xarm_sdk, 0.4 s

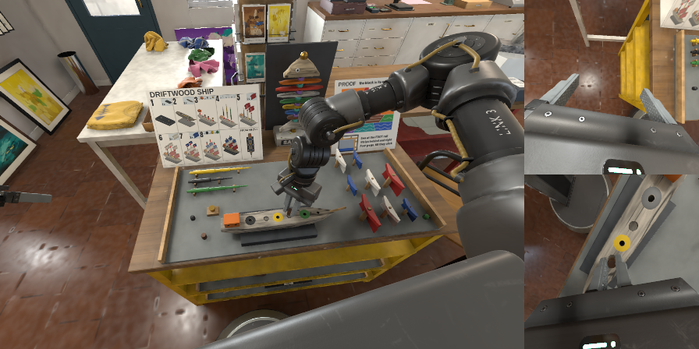R 408 -181 910, -13 17 -98, 80 60 0, 14. L 569 498 1005, 47 -17 -87, -34 -94 0, 110. Base. Camera 125 -19 1446, 62 -16 -76, -26 -97 0
right.set_servo_cartesian([408.1, -180.6, 909.9, -179.7, -12.6, 127.0])
right.set_gripper_position(112)
left.set_servo_cartesian([568.7, 497.6, 1004.6, 179.8, -30.1, -19.5])
left.set_gripper_position(850)
base.move(0.0, 0.0, 0.0)

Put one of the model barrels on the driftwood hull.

right.set_servo_cartesian([407.5, -180.2, 899.0, -179.7, -12.6, 127.0])
right.set_gripper_position(0)
